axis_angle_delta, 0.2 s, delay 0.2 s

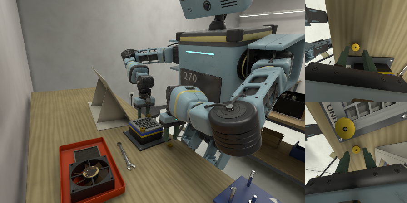R 271 -188 42, 0 0 -100, 100 2 0, 36. L 246 51 46, -1 1 -100, 100 -5 -1, 36. Base. Camera 628 527 432, -47 -82 -34, -88 47 8

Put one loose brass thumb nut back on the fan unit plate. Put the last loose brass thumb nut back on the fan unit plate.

right position: -0.1 0.0 -0.1; rotation: 0.03 -0.06 1.00 1.3
left position: -0.2 0.0 -0.5; rotation: -0.05 -0.08 1.00 4.8
base: 0.0 0.0 0.0
